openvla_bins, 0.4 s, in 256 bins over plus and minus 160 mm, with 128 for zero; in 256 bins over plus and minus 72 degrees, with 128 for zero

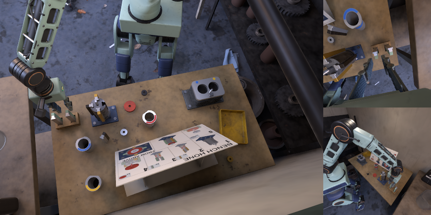R -391 0 852, -7 35 93, -96 21 -16, 32. Base. Camera 1765, 7 -35 -94

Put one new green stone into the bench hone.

128 128 130 128 128 128 60 128 128 128
